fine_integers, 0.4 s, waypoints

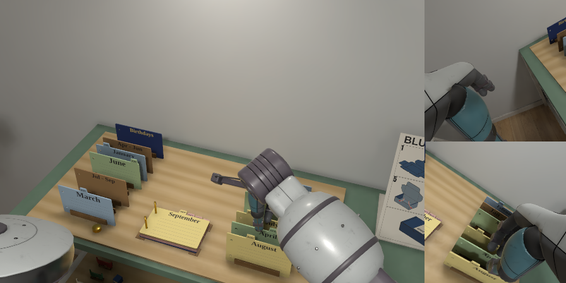R 573 -369 179, -6 1 -100, 99 -15 -6, 14, tips 21 41 153, 33 75 154, 9 75 154. L 632 493 243, 0 0 -100, -100 0 0, 119, tips 21 13 152, 30 -130 154, 6 -130 154. Base. Camera -190 -407 985, 78 16 -61, 21 -98 1
57302,-36929,17892,-23477,-20164,629,1361,2120,4099,15326,3340,7503,15433,919,7496,15430,63163,49286,24258,22197,-22214,39,11900,2136,1350,15194,2994,-12958,15361,576,-13009,15448,0,0,0

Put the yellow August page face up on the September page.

54923,-42542,15261,-24213,-20921,-807,1391,2130,4077,15330,3337,7505,15431,917,7490,15428,63157,49300,24259,22206,-22222,-6,11900,2136,1350,15194,2994,-12958,15361,576,-13009,15448,-1,5,1
